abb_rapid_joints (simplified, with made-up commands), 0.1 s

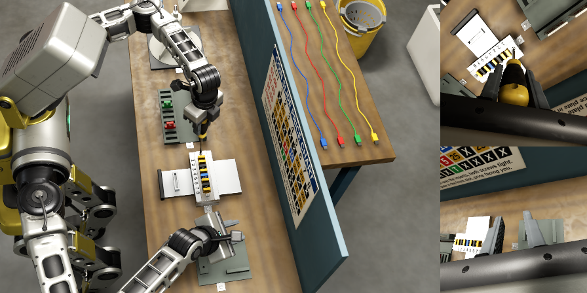R joints 82 82 -88 122 -112 38 -137, 483 -277 1018, 68 33 -65, 21 -94 -25, 30. L joints 93 21 -87 91 -87 94 -160, 450 48 1018, 0 0 -100, 77 64 0, 33. Torso joints 433. Base. Camera 269 -711 2166, 16 51 -85, 98 -18 8
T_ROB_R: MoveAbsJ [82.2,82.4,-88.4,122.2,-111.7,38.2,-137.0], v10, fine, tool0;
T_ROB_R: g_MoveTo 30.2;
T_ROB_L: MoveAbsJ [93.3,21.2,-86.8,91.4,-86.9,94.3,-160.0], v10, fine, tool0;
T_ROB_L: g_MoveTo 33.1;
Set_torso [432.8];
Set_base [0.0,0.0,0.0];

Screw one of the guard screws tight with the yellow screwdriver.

T_ROB_L: MoveAbsJ [93.9,21.2,-86.6,91.4,-86.5,94.7,-151.6], v30, fine, tool0;
T_ROB_L: g_MoveTo 0.0;
Set_base [-0.1,0.0,0.0];
